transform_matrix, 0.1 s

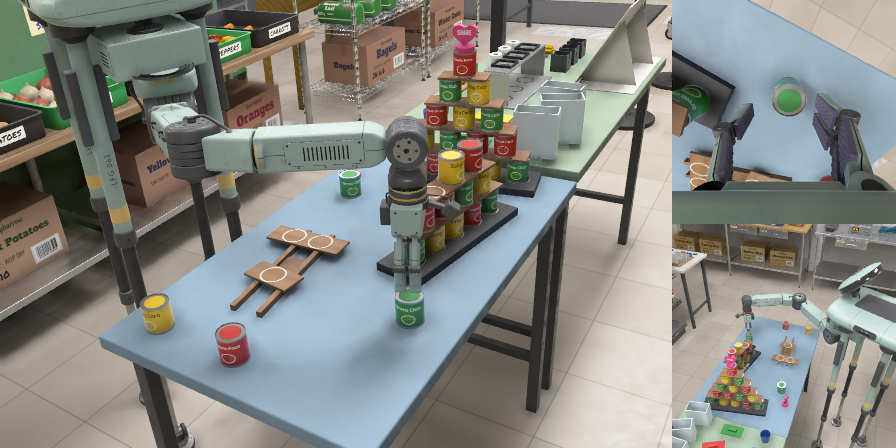R 821 189 104, -1 0 -100, 73 -68 -1, 76. Base. Camera 1637 -418 769, -76 43 -48, 53 84 -8
matrix: 0.682 0.732 -0.007 0.821 0.732 -0.682 0.003 0.189 -0.002 -0.007 -1.000 0.104; gripper: 0.076
base: 0.000 0.000 0.000

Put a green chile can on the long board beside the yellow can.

matrix: 0.690 0.724 0.001 0.825 0.724 -0.690 -0.001 0.183 0.000 0.002 -1.000 0.089
